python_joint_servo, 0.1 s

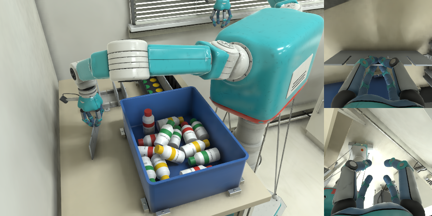R joints 79 73 -51 120 -74 103 15, 381 -275 220, -2 -2 -100, -62 -79 3, 42, tips 0 -28 123, 27 0 123, 0 28 123, -28 0 123. L joints 101 100 -122 101 -76 62 13, 377 549 70, -1 1 -100, 100 2 -1, 8, tips 0 10 124, 9 0 124, 0 -12 124, -12 0 124. Torso joints 388. Base. Camera -313 923 693, 54 -58 -60, -74 -68 -1
right.servo_j([1.379, 1.272, -0.892, 2.087, -1.297, 1.805, 0.258])
right.gripper.move(0.042)
right.move_thumb(0.000, -0.028, 0.123)
right.move_index(0.027, 0.000, 0.123)
right.move_middle(0.000, 0.028, 0.123)
right.move_ring(-0.028, 0.000, 0.123)
left.servo_j([1.763, 1.745, -2.132, 1.759, -1.319, 1.091, 0.218])
left.gripper.move(0.008)
left.move_thumb(0.000, 0.010, 0.124)
left.move_index(0.009, 0.000, 0.124)
left.move_middle(0.000, -0.012, 0.124)
left.move_ring(-0.012, 0.000, 0.124)
torso.move(0.388)
base.move(0.000, 0.000, 0.000)

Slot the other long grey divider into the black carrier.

right.servo_j([1.379, 1.273, -0.892, 2.088, -1.297, 1.805, 0.258])
left.servo_j([1.788, 1.768, -2.113, 1.768, -1.321, 1.137, 0.220])
left.gripper.move(0.000)
left.move_thumb(0.000, -0.009, 0.113)
left.move_index(-0.012, 0.000, 0.108)
left.move_middle(0.000, 0.013, 0.108)
left.move_ring(0.013, 0.000, 0.108)
